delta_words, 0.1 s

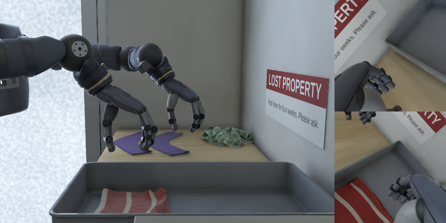R -86 194 789, 0 100 -1, 96 0 27, 52, tips 15 13 124, 21 81 125, 4 81 125, -13 81 122, -27 82 110. L 47 202 1032, 0 100 1, -95 0 30, 33, tips 15 -23 124, 21 -72 126, 4 -71 125, -12 -72 122, -28 -74 109. Base. Camera 355, 0 15 99, 100 0 0

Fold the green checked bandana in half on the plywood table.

R left 14 down 1 away 21 ccw 3t500500500i500500500m500500500r500500500l500500500 L right 18 down 9 away 47 tipaway 1 cw 4 open 1t500500500i500500500m500500500r500499500l500500500 B500500500
